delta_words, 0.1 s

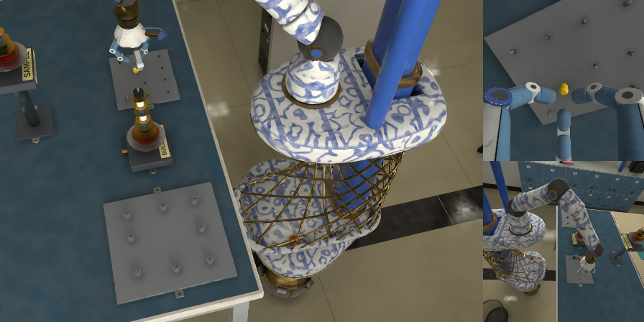R -275 1184 1183, -1 100 -1, -58 -1 -81, 24, tips 0 -20 132, 17 10 132, -17 10 132. Base. Camera 2028, 3 82 58, 100 -3 0

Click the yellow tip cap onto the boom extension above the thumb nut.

R left 1 down 5 open 1t500501500i500500500m500500499 B500500500
